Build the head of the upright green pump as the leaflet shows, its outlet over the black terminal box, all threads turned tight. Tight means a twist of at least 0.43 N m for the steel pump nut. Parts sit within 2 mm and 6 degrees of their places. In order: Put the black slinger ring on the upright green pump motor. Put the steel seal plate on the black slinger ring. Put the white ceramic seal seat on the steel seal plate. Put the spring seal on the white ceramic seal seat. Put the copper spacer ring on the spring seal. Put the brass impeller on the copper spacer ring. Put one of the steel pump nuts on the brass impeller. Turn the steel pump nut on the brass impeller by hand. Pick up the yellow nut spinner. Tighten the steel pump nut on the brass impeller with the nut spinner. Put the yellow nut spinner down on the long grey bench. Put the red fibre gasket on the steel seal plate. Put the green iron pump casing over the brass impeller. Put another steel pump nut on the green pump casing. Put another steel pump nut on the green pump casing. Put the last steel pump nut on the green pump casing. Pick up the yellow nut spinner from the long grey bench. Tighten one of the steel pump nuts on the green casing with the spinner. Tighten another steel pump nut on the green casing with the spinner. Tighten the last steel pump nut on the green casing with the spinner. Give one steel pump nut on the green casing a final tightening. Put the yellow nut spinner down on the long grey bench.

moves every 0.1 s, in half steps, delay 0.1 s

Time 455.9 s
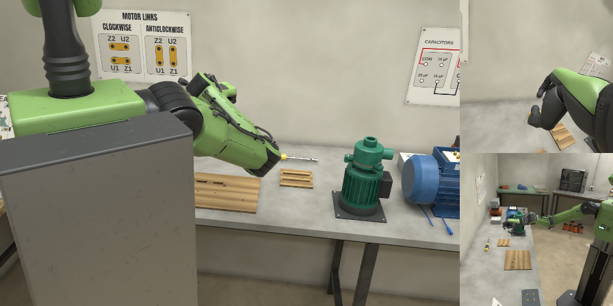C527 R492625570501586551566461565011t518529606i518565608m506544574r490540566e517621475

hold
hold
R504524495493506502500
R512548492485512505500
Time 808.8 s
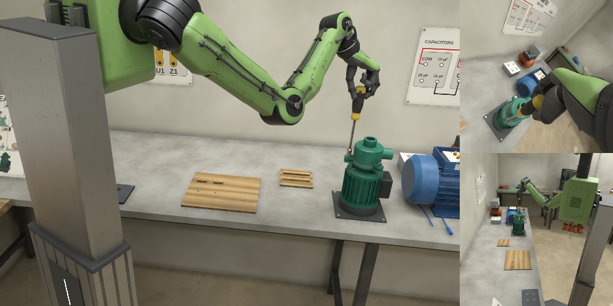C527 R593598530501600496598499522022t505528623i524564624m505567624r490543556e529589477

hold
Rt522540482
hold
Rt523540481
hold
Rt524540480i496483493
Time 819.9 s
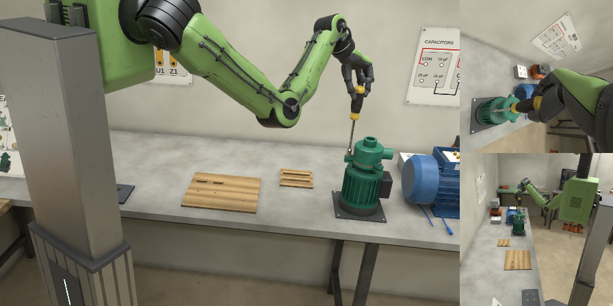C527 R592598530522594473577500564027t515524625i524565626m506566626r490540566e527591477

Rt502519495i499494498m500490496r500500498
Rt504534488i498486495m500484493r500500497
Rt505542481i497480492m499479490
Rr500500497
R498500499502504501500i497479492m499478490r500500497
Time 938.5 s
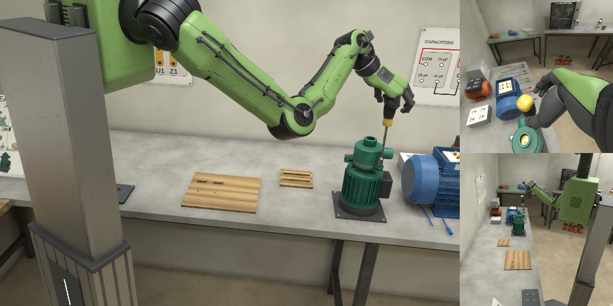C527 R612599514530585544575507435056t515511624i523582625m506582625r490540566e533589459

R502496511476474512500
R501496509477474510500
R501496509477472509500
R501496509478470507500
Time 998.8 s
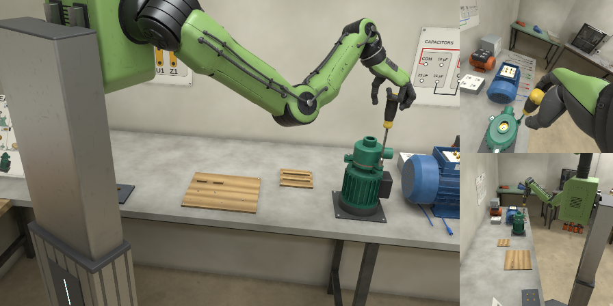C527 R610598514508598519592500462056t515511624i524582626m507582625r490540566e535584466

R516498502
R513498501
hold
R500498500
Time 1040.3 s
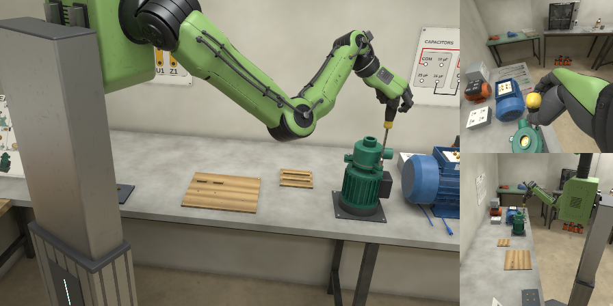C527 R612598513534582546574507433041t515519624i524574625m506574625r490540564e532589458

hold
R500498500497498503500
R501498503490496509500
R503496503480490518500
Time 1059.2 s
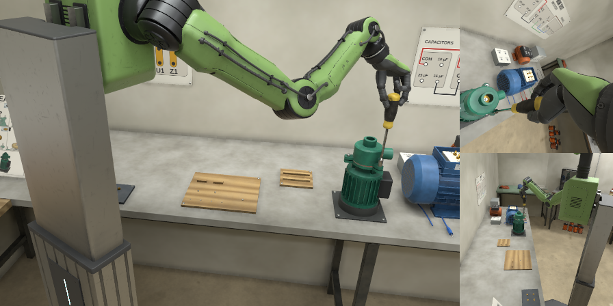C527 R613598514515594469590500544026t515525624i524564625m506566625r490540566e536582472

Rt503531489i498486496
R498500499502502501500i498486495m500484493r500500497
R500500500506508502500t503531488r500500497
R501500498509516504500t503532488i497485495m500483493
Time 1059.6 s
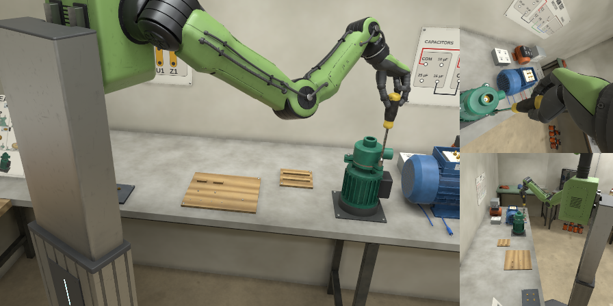C527 R612598514515594470590500544023t515527624i524564625m506565625r490540563e536582472

R503500497513522505500t504533487r500501497
R503500497515526506500m499482492
R501500496518528505500t506537484i497483494m498480491r500501497
R501500496518528505500t508541481i497482493m498478490
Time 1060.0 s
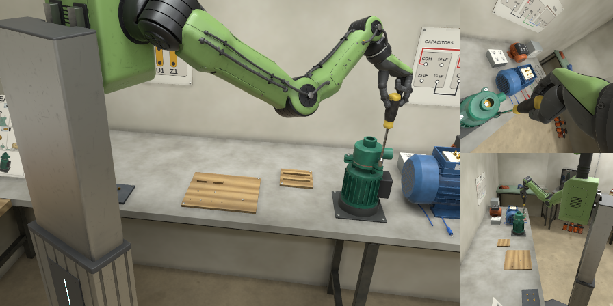C527 R613598514508597476595500530023t513527624i524563625m507565625r490541559e537581472

R501500496516528504500t510541481r500501498
R500500496516528502500t512541481
R500500496516530502500t514541481r500501499
R500500496516528502500
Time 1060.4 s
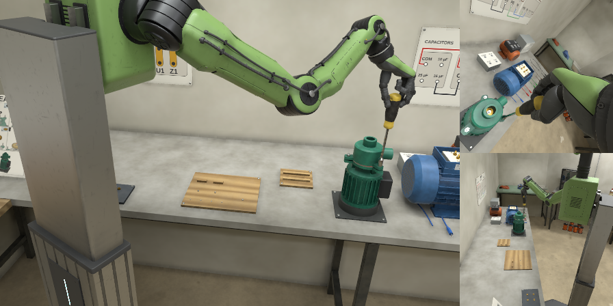C527 R613598514502599487599499511021t508527624i524562625m507565625r490542556e537580472

R500500496515524501500t517541480
R499500497511518500500
Rt520541481m497477490
Rt522541480m497477489
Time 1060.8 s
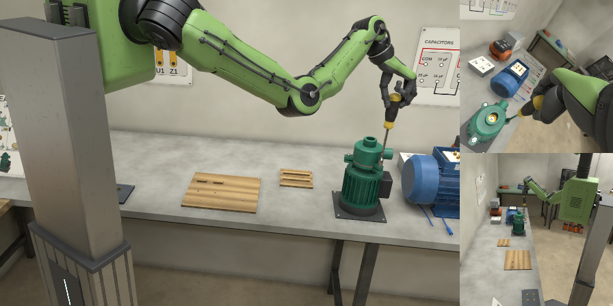C527 R613598514501600497600499495020t505528623i524561625m508566625r490543556e537580471

hold
Rt521538481i496480492m504481491
hold
Rt521538481i494479491
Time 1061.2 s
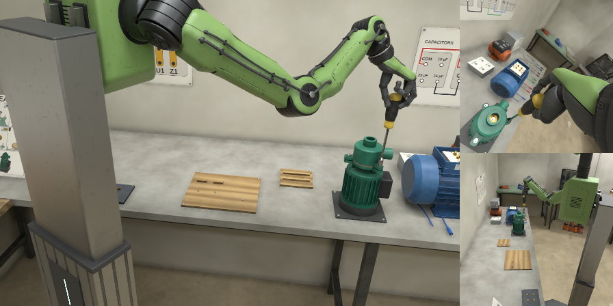C527 R613598514501600498600499494018t508530623i527563625m502563624r490543556e537580471

R500498496i493478490
hold
hold
R500498496506510500500
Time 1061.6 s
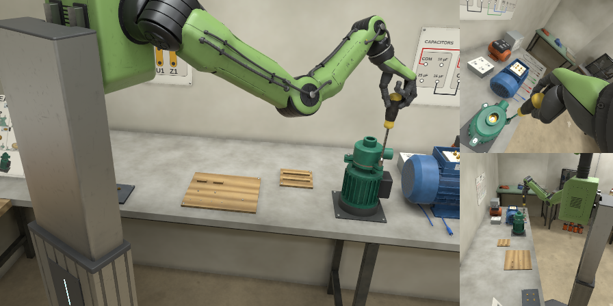C527 R613598514501600497600499495018t509530623i526564625m503563625r490543556e537580471

R500498496511518500500
R500498494513522499500t521538481i494476489m502480490
R500498496513522499500
hold
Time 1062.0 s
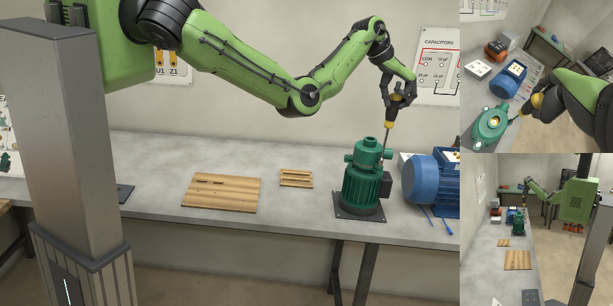C527 R613598514501600503599499486019t508530623i525564625m504564625r490543556e537581470

Ri496477491
R499500497
hold
Rt516529489i497482493m501485493
Rt507510498i499494498m500494498
Rt500499500i500501500m500501500
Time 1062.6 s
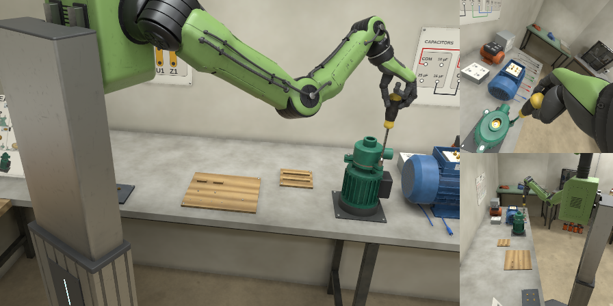C527 R613598514502600506598499482019t508530623i524565625m504564625r490543556e537581470

Rt501498500i499503500m500502500
R499500497t502497500i499504500m500503500
Rt502497500i499504500m500504500
Rt505492501i500508500m501507500r500498504
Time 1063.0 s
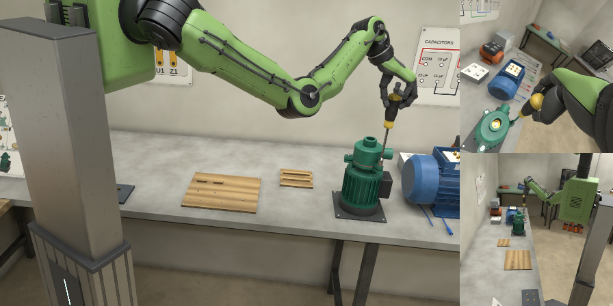C527 R613598514502600506598499480025t506527623i524568625m504566625r490543556e537581470

Rt506494501i500505500r500497506
Rt506496501i500502500m501503500r500498507
Ri500499500m501501500r500500506
Rt502501500
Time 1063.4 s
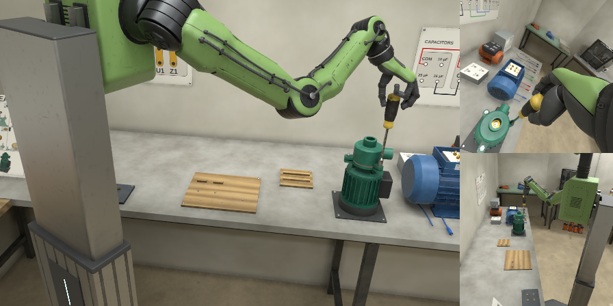C527 R613598513502600506598500480038t513520624i524574625m505572625r490540562e537581470

Rt501501500
hold
Rr500500501
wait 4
R499500502
hold
hold
hold
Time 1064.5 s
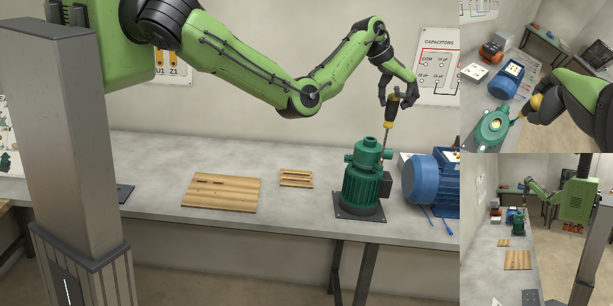C527 R613598514502600506598500480037t515521624i524573625m506573625r490541566e537581470

R500500500497496501500
R499498502491488501500
R498498506478466502500
R499498508465444502500
R499498508458434497500
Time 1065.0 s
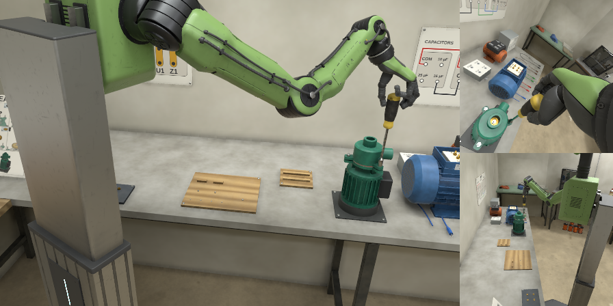C527 R613598514500600499600500491037t515521624i524573625m506573625r490541566e537580471

R496500509460434493500
R495502507467446492500
R494502504475460493500
R497500503487478495500
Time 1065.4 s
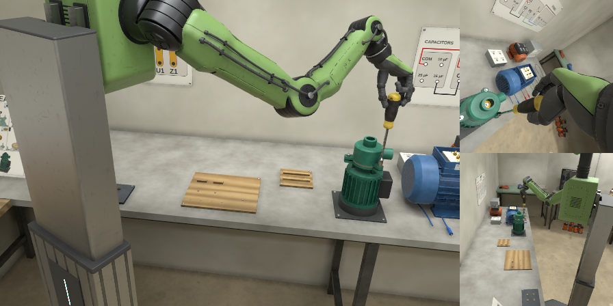C527 R613598514510596474594500535037t515521624i524573625m506573625r490541566e536581472

hold
hold
hold
Rt500504500i500495500m500496500
hold
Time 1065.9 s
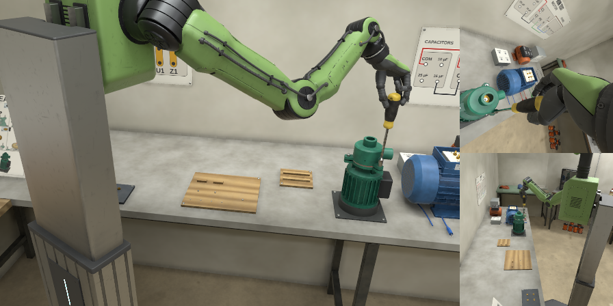C527 R613598514515594469590500544037t515521624i524573625m506573625r490541566e536582471

Rt500504500i500495500m500496500
Rt500504500i500495500m500496500
Ri500495500m500496500
Rt500499500i500494500m500501500
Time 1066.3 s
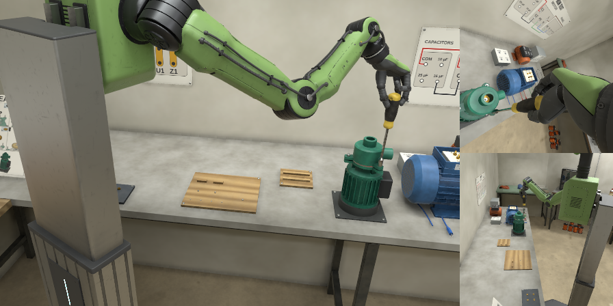C527 R612598514515594469590500544027t515525624i524566626m506568625r490541566e536582472

Rt501508499i499496499m500497499
Rt503524493i498490497m500490496r500500497
Rt504537485i498484494m499483493
Rt503529489i498486495m500487495r500500497
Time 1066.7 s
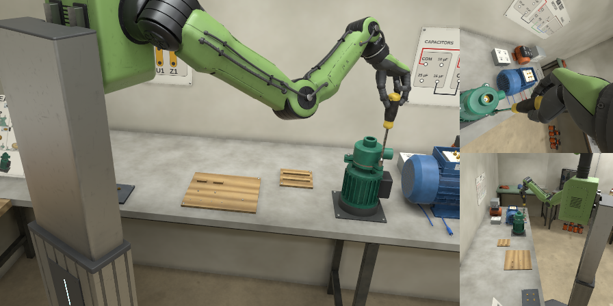C527 R612598514515594469590500544025t515526624i524565626m506567625r490541565e536582472

R500500500502504501500t503530489i498484494m500485494r500500497
R501500498506510502500i497483494
R501500496509516504500t503531488m499484494r500500497
R501500496513522505500t504532487r500501497
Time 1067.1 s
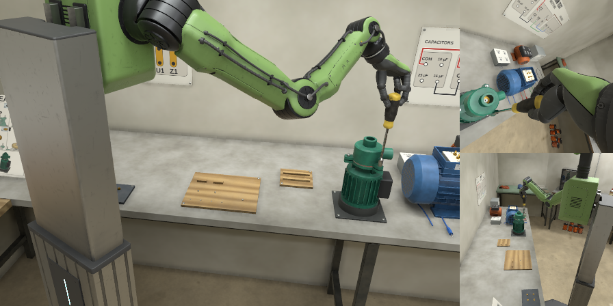C527 R613598514514595471591500541023t515527624i524564625m507566625r490541561e536582472

R503502497517526506500t505533487i497483494
R503502497518528505500t507536484i497481493m499482492r500501497
R501500496518530505500t509540481i496480492m499480491
R500500496518530505500i496480492r500501498
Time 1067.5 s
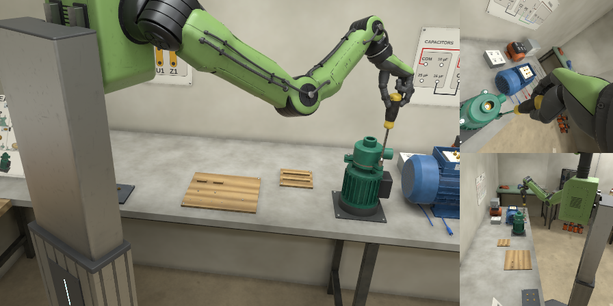C527 R613598514506598480597499525022t511528624i524563625m506566625r490542558e537581472

R501500496516528502500t512540481
R500500496516528502500t515540481r500501499
R500500496516526502500
R500500496513524501500t518540481
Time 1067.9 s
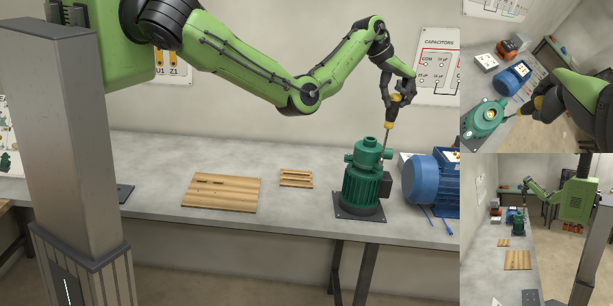C527 R613598514501600491600499505021t506528623i523562625m505566624r490543556e537580472

R500500496508516501500t520540481m500480492
hold
R499500497502504501500t522540481
hold
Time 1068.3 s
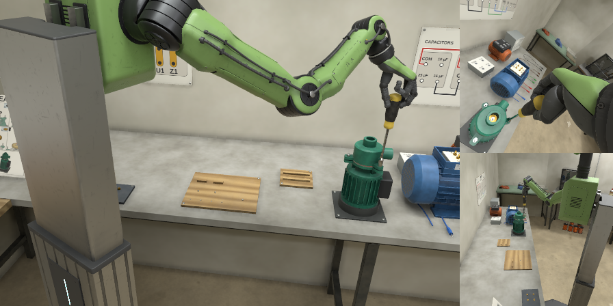C527 R613598514500600497600499495020t505529623i524561625m507567624r490543556e537580471

Rt523541480m498479491
R501500498504506500500
R499500497509514499500t525541479
R500500496513520501500
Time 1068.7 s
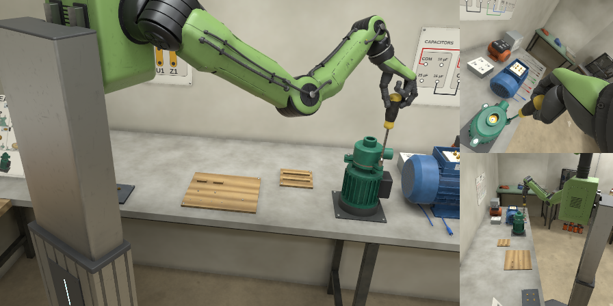C527 R613598514501600499600499493020t505529623i524561625m504566624r490543556e537580471

R500500494513524499500
R500500494511518498500t524539481i495479491m502480492
R500500496506512500500t524538481i495477490
R499500497502506501500
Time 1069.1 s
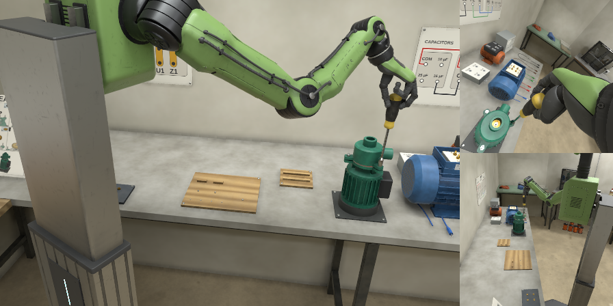C527 R613598514502600506598499481019t505531622i525563626m503566624r490543556e537581470

R499500497
Ri493476489
Rt513520494i495487495m501489496
Rt499500500i501500500m500499500
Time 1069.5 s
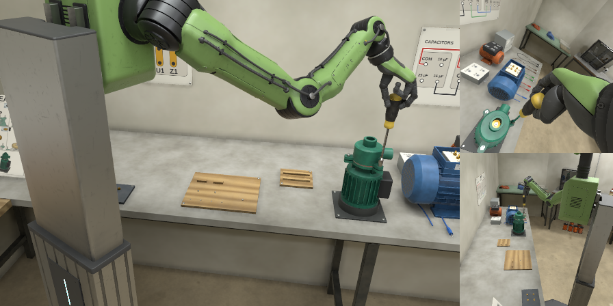C527 R613598514502600506598499481019t506531622i525563626m504566625r490543556e537581470

Rt500499500i502501500m500502500
Rt501498500i501503500m500503500
Rt502497500i500504500m500504500
Rt504491500i500509499m500508500r500499502
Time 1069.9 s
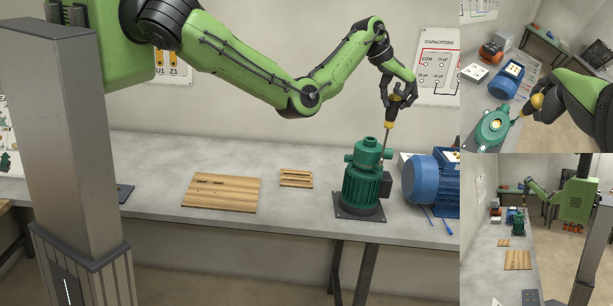C527 R613598514502600507598500480024t505528622i527566626m504568625r490543556e537581470

Rt507491501i498508499m501506500r500498506
Rt507495501i497505500m502501500r500497507
Rt506499501r500498506
Rt503501501r500500504
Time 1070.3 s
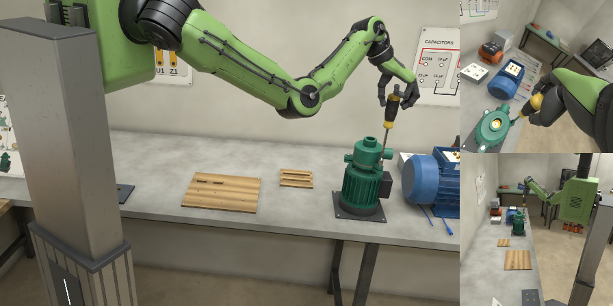C527 R613598514502600507598500479039t512520623i525574625m506574625r490540562e537581470

Ri499499500r500500503
hold
Rt501500500
hold
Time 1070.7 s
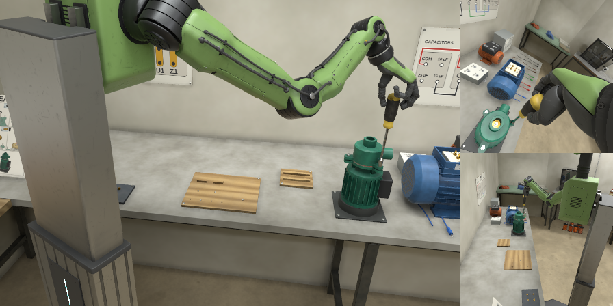C527 R613598514502600507598500479037t514521624i524573625m506573625r490540566e537581470

hold
R499500502497496501500
R499498502491486501500
R500498504478464502500
R499498508465444502500
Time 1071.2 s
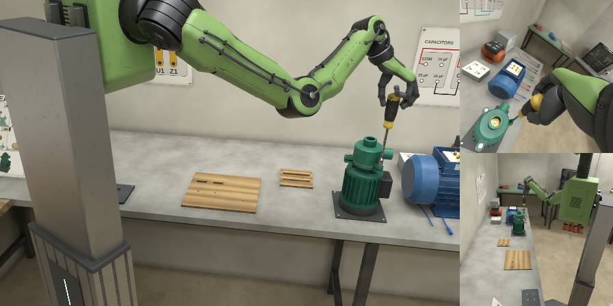C527 R613598514500600499600499491037t515521624i524573625m506573625r490540566e537580471

R498498510458434497500
R496500509460434493500
R495502507467446492500
R494502504475460493500
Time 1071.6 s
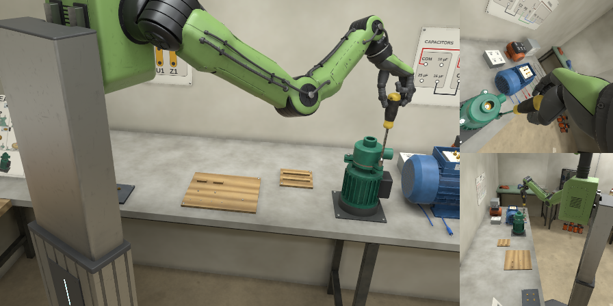C527 R613598514509597476595500532037t515521624i524573625m506573625r490540566e537581472

R497500503487478495500
hold
hold
hold
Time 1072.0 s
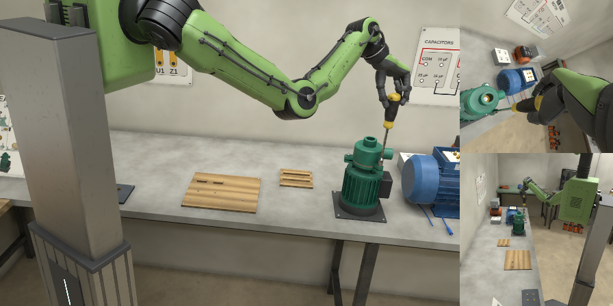C527 R612598514515594469590500544037t515521624i524573625m506573625r490540566e536582471

hold
Rt500504500i500496500m500497500
Ri500495500m500496500
Rt500504500i500495500m500496500
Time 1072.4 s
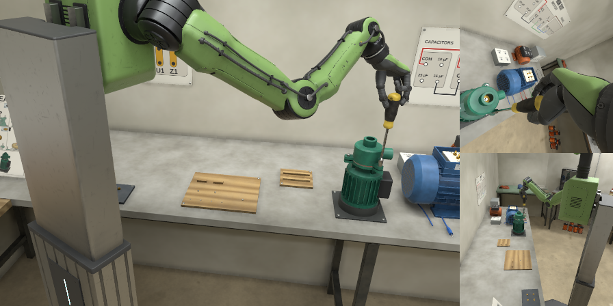C527 R612598514515594469590500544033t515523624i524571625m506571625r490540566e536582471

Rt500504500i500495500m500496500
Ri500495500m500496500
Rt500499500i500495500m500501500
Rt501508498i499497499m500497499
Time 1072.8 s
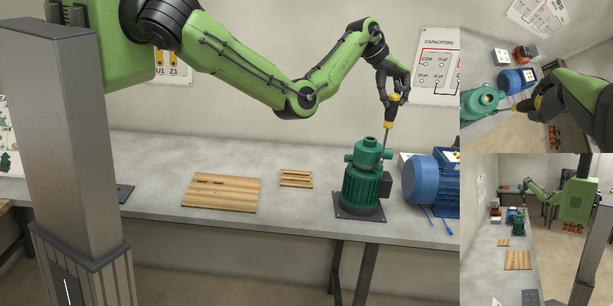C527 R612598514515594469590500544027t515525624i524566626m506567625r490540566e536582472

Rt502524493i498491497m500490496r500501498
Rt504537485i498484494m499484493r500500497
Rt503529490i498486495m499487495
Rt503529489i498484494m500485494r500500497
R501500498504506501500r500500497
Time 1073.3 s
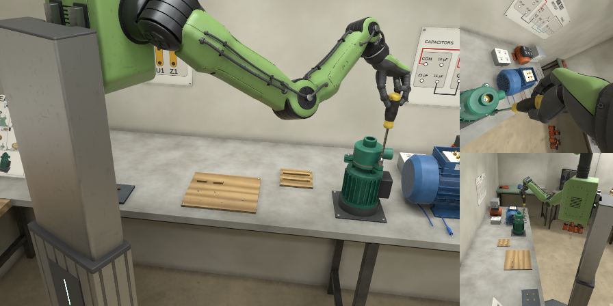C527 R613598514515594469590500544023t515528624i524565625m505567625r490540563e536582472

R501500498507514503500t503530488m500485494
R501500496513520505500t504531488i497484495r500501497
R503500497515526506500t504532487
R503500497517528506500t505532487r500501497
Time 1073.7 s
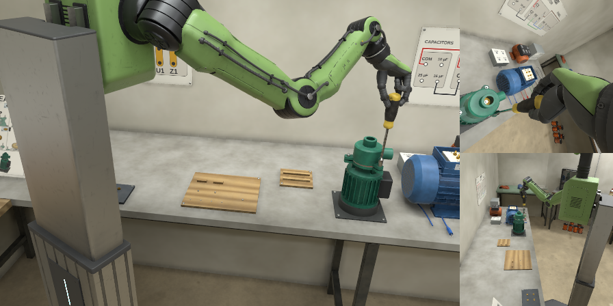C527 R613598514511596473593500536023t514528624i524564625m506566625r490541560e536582472

R501500496518528505500t507536484i497482493m499482492r500501498
R500500496516528502500t510539482i497481493m499480492r500501498
R500500496516528502500r500501499
R501500496518530503500t513539482i497482493r500501499
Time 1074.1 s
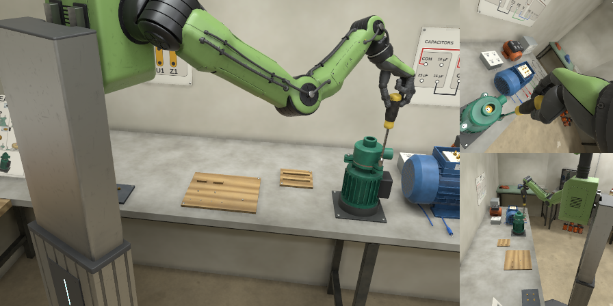C527 R613598514504599484599499517022t509528624i524563625m506566624r490542557e537580472

R501500496516528502500t515539482
R500500496515524501500
R500500496511520500500t518539481
R499500497506512500500t520540481m499480492
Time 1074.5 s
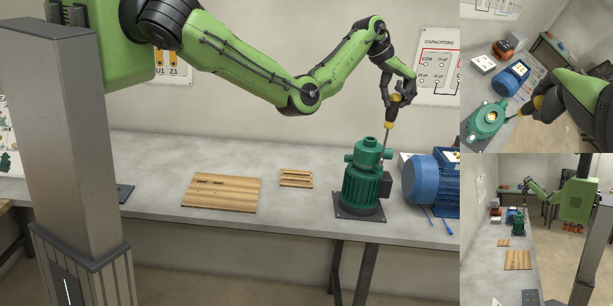C527 R613598514501600495600499499021t505528623i524562625m507566624r490543556e537580471

hold
Rt522539481
hold
R499500497502504501500t523540480m497479491
R499500497506512500500
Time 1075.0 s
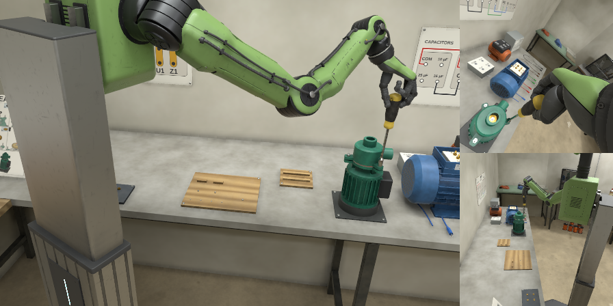C527 R613598514501600497600499495021t506529623i524562625m508567624r490543556e537580471

R500500496511518500500
R500500496513522499500t524540480i496482492
R500500494513522499500
Rt524538481i496480491m501480491
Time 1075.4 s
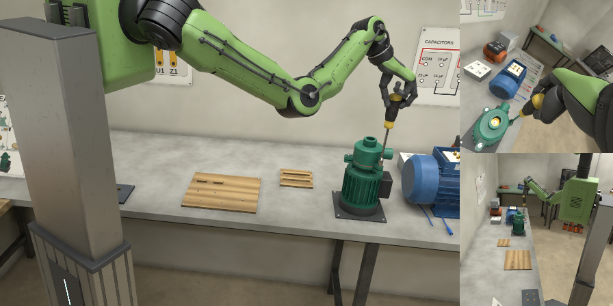C527 R613598514502600504599499484019t505530622i524563625m504567624r490543556e537581470

R500500496
hold
R499500497502504501500i494478490
hold
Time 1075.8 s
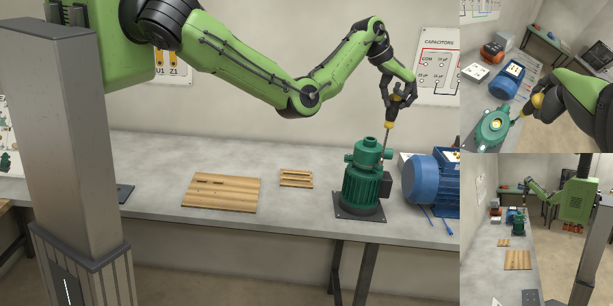C527 R613598514502600506598499481018t506531622i526563625m503566624r490543556e537581470

Rt516528489i495483493m501485494
Rt508510498i499494498m501495498
R500500496t501499500i501500500m501501500
Rt501498500i501502500m500502500
Rt502497500i501503500m500503500
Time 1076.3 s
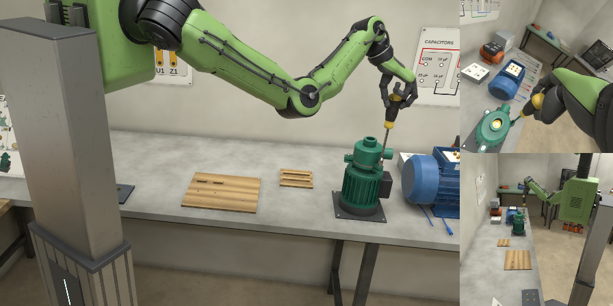C527 R613598514502600507598500480022t504529622i526564625m504567624r490543556e537581470

Rt502497500i501504500m499504500
Rt507491502i500508500m501506501r500498504
Rt508492502i498507500m502503501r500499505
Rt507495502i498504500r500500506
